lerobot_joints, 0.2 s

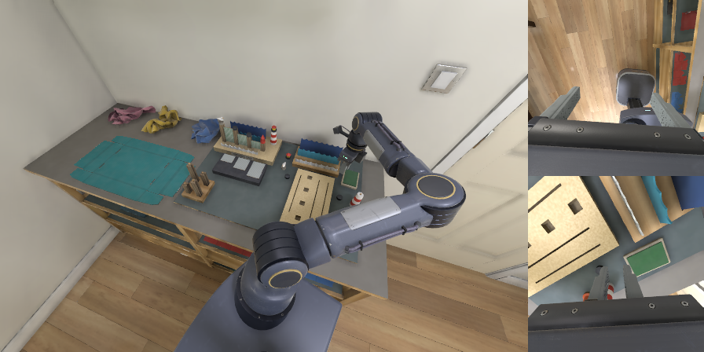R joints -41 -59 -84 82 -72 84 -41, 24 -687 128, 0 1 -100, -22 -97 -1, 22. L joints -10 24 -4 41 -20 115 -2, 480 292 497, 0 0 -100, 0 -100 0, 110. Torso joints 559. Base. Head -57 51. Camera 12 -65 747, 34 -52 -78, -84 -54 0
{"right_j1.pos": -40.6, "right_j2.pos": -59.4, "right_j3.pos": -83.6, "right_j4.pos": 81.7, "right_j5.pos": -71.6, "right_j6.pos": 83.7, "right_j7.pos": -40.8, "right_grip.pos": 20, "left_j1.pos": -10.1, "left_j2.pos": 24.5, "left_j3.pos": -3.7, "left_j4.pos": 41.3, "left_j5.pos": -20.3, "left_j6.pos": 115.2, "left_j7.pos": -1.9, "left_grip.pos": 100, "t1.pos": 559.1, "forward.pos": 0.0, "left.pos": 0.0, "turn_left.pos": 0.0, "pan.pos": -57.1, "tilt.pos": 51.5}

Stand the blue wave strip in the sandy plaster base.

{"right_j1.pos": -51.7, "right_j2.pos": -59.4, "right_j3.pos": -86.9, "right_j4.pos": 70.6, "right_j5.pos": -73.4, "right_j6.pos": 85.8, "right_j7.pos": -50.0, "right_grip.pos": 20, "left_j1.pos": -10.1, "left_j2.pos": 24.5, "left_j3.pos": -3.7, "left_j4.pos": 41.2, "left_j5.pos": -20.3, "left_j6.pos": 115.3, "left_j7.pos": -1.9, "left_grip.pos": 100, "t1.pos": 559.2, "forward.pos": 0.0, "left.pos": -0.1, "turn_left.pos": 0.0, "pan.pos": -57.1, "tilt.pos": 51.5}
